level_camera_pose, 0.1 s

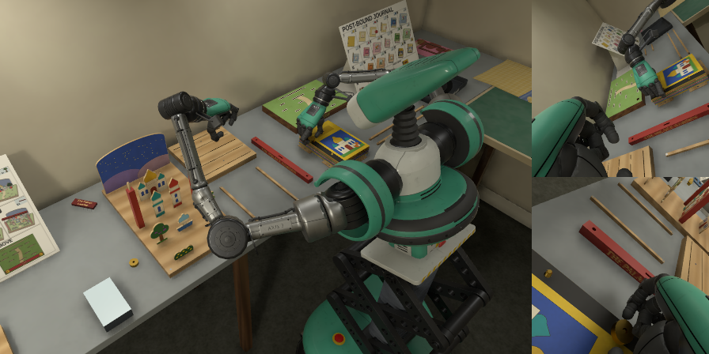R 158 961 1212, 2 100 0, -70 2 -71, 20, tips 17 23 106, 17 71 108, 6 44 73, -10 41 66, -22 40 58. L -113 730 968, 15 96 21, -56 26 -79, 17, tips 17 -24 106, 17 -69 108, 7 -43 74, -10 -40 66, -21 -39 59. Base. Camera 992, 0 68 73, 100 0 0
R539740553502600500430502429020t500500500i500500500m500500500r500500500l500500500 L472682492515596521444526421017t500500500i500500500m500500500r500500500l500500500 B500500500

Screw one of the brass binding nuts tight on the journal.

R539740553501600500477500403020i500501500 L472683492m500500499l500500499
